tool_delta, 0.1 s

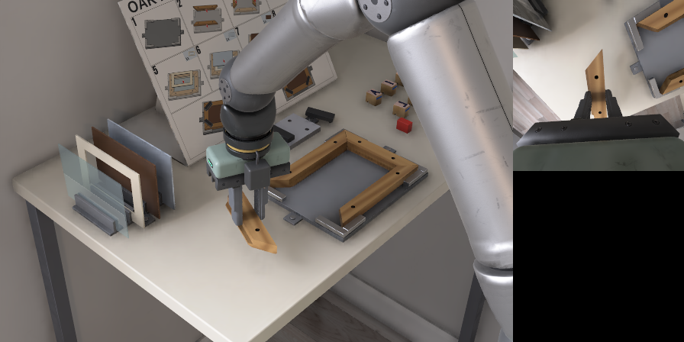R -10 748 901, 0 100 0, 93 0 37, 25. Camera 1665, 0 60 80, 100 0 0

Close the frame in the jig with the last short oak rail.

R506517500500500541475
